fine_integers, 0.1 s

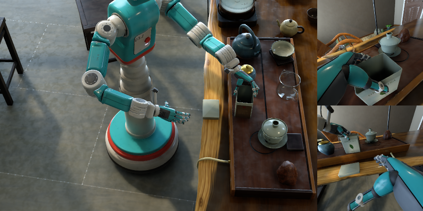R 451 -131 96, -15 83 -54, 98 17 0, 63, tips 10 -21 73, 14 83 73, 3 84 74, -8 83 72, -20 80 58. L 589 77 128, 47 -48 -74, -77 -63 -8, 61, tips 10 7 82, 13 -65 83, 3 -64 83, -8 -63 80, -19 -77 61. Camera 1286 -874 1507, -49 39 -78, 66 75 -4
45060,-13103,9632,-14486,-17294,-7922,6340,1032,-2108,7326,1417,8319,7350,304,8367,7433,-831,8340,7166,-1953,8042,5764,58905,7731,12760,24470,-12134,9917,6120,987,662,8151,1344,-6534,8306,291,-6361,8270,-838,-6300,8021,-1913,-7738,6077

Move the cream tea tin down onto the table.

45061,-13098,9632,-14485,-17294,-7922,6340,1045,-2108,7325,1417,8318,7352,309,8366,7437,-821,8295,7234,-1951,7982,5835,58915,7725,12746,24469,-12132,9917,5891,987,262,8251,1349,-6594,8289,291,-6261,8270,-838,-6200,8021,-1914,-7775,6141
